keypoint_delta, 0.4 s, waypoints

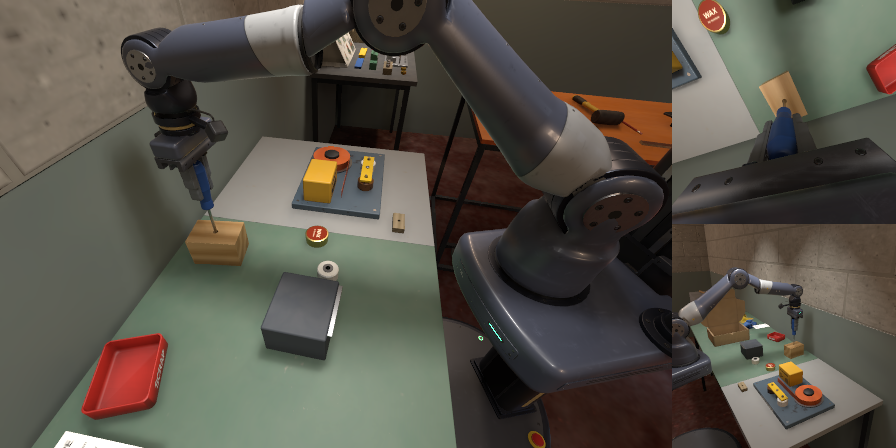R -247 350 471, 0 100 -1, -20 -1 -98, 27. Base. Camera 534, 2 68 73, 100 -3 0

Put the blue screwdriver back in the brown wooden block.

R500537500495500473506501526
